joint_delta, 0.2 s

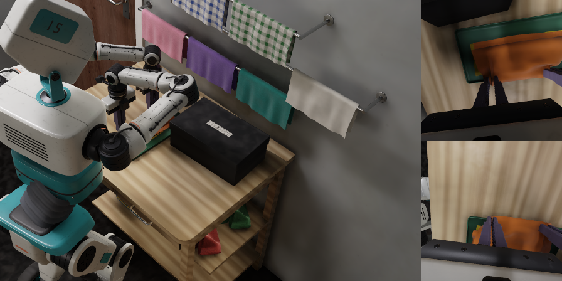R joints 101 13 -105 106 97 -75 14, 372 0 28, 2 0 -100, 98 -22 2, 5. L joints 89 -3 -93 55 92 -88 -45, 532 -37 28, -1 0 -100, -98 22 1, 13. Torso joints 281. Base. Camera -831 -996 1480, 64 32 -70, 51 -86 7

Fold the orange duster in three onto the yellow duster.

R497503498496497502494495 L498500497506498499506493 B500500500
